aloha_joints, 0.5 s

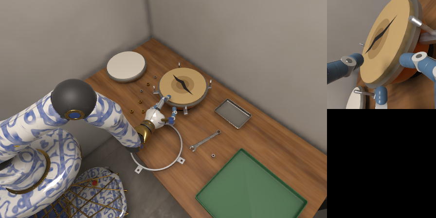R joints 8 58 2 114 132 70 6, 633 116 903, 75 62 -23, -18 -13 -97, 55, tips 0 -35 147, 31 18 146, -31 18 146. Torso joints 568. Base. Camera 488 -382 1642, 13 54 -83, 94 -34 -7
[0.133, 1.012, 0.034, 1.990, 2.311, 1.227, 0.101, 0.38, 0.000, -0.035, 0.147, 0.031, 0.018, 0.146, -0.031, 0.018, 0.146, 0.568, 0.000, 0.000, 0.000]

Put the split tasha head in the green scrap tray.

[0.132, 1.105, 0.036, 1.942, 2.330, 1.252, 0.055, 0.38, 0.000, -0.035, 0.147, 0.030, 0.018, 0.146, -0.031, 0.018, 0.146, 0.568, 0.000, 0.000, 0.000]
